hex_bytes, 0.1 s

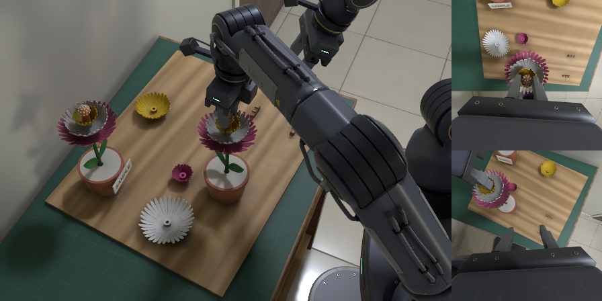R 133 795 791, -42 91 -1, -2 0 100, 54. L 4 820 689, -8 100 4, 48 0 87, 24. Base. Camera 1087, 0 80 59, 100 0 0

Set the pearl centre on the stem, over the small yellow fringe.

80080080080080080081B800800800800800800A5F800800800
